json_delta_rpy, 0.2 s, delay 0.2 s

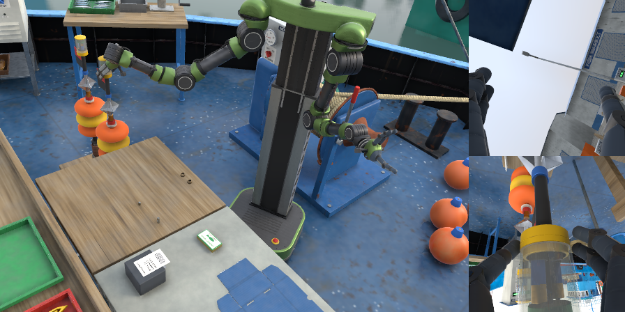R 336 -879 1157, -5 -62 -78, 99 -11 2, 61, tips 0 -39 145, 12 39 147, -12 39 147. L 404 522 1298, 59 55 59, 43 40 -81, 126, tips 0 75 145, 12 -74 147, -12 -74 147. Base. Camera 1775 412 2178, -73 -28 -63, -43 90 10

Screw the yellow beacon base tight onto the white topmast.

{"right": {"position": {"x": -1.7, "y": -0.6, "z": 0.1}, "rotation": {"roll": -0.2, "pitch": 0.3, "yaw": 22.9}}, "left": {"position": {"x": -0.5, "y": 0.2, "z": 0.1}}}
